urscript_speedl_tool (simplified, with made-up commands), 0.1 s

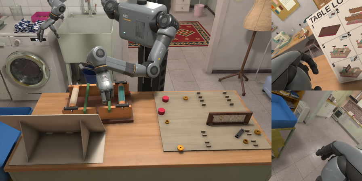R -590 615 1426, 0 100 0, -89 0 -46, 96, tips 17 -13 122, 29 106 123, 6 107 125, -18 107 121. L -145 673 822, 2 100 -4, -41 5 91, 15, tips 17 -24 107, 26 -68 109, 6 -44 75, -13 -40 67. Base. Camera 839, 1 60 80, 100 -1 0

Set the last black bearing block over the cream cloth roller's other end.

right: speedl(in_tool([0.000, 0.000, 0.000, 0.00, 0.00, 0.00]), a=5)
right: rq_move(0)
right: set_thumb([0.000, 0.000, 0.000])
right: set_index([0.000, 0.000, 0.000])
right: set_middle([0.000, 0.000, 0.000])
right: set_ring([0.000, 0.000, 0.000])
left: speedl(in_tool([-0.233, -0.142, 0.002, -0.01, -0.03, -0.23]), a=5)
left: rq_move(217)
left: set_thumb([0.000, 0.000, 0.000])
left: set_index([0.000, 0.000, 0.000])
left: set_middle([0.000, 0.000, 0.000])
left: set_ring([0.000, 0.000, 0.000])
set_base([0.000, 0.000, 0.00])
